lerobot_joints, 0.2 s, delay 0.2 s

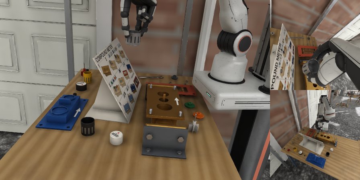R joints -16 20 80 -79 148 90, 527 45 353, 1 -1 -100, -72 -69 1, 51, tips 22 30 176, 34 102 178, 9 102 178, -15 61 80, -31 59 72. Torso joints 575. Base. Camera 647 993 516, -13 -91 -40, -99 12 6
{"j1.pos": -15.8, "j2.pos": 19.6, "j3.pos": 80.2, "j4.pos": -78.7, "j5.pos": 147.9, "j6.pos": 90.0, "grip.pos": 38, "thumb_x.pos": 22.0, "thumb_y.pos": 29.6, "thumb_z.pos": 176.5, "index_x.pos": 33.8, "index_y.pos": 102.1, "index_z.pos": 177.8, "middle_x.pos": 9.1, "middle_y.pos": 102.4, "middle_z.pos": 177.9, "ring_x.pos": -14.7, "ring_y.pos": 60.7, "ring_z.pos": 79.6, "little_x.pos": -31.1, "little_y.pos": 59.2, "little_z.pos": 72.1, "t1.pos": 575.3, "forward.pos": 0.0, "left.pos": 0.0, "turn_left.pos": 0.0}

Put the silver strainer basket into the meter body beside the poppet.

{"j1.pos": -24.3, "j2.pos": 17.6, "j3.pos": 83.7, "j4.pos": -73.3, "j5.pos": 153.6, "j6.pos": 101.6, "grip.pos": 27, "thumb_x.pos": 23.5, "thumb_y.pos": 48.0, "thumb_z.pos": 173.3, "index_x.pos": 32.6, "index_y.pos": 93.0, "index_z.pos": 176.2, "middle_x.pos": 8.8, "middle_y.pos": 92.4, "middle_z.pos": 174.8, "ring_x.pos": -14.2, "ring_y.pos": 60.4, "ring_z.pos": 79.3, "little_x.pos": -30.1, "little_y.pos": 58.8, "little_z.pos": 72.7, "t1.pos": 575.3, "forward.pos": -0.1, "left.pos": 0.1, "turn_left.pos": 0.0}
